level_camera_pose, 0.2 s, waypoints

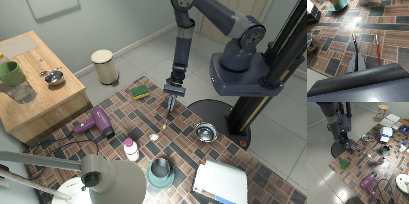R 65 704 519, -24 67 -70, -95 0 32, 5. Camera 1470, -3 78 62, 100 4 0
R516676380476567430405500532005

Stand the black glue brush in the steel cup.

R516675379476568430405500532000
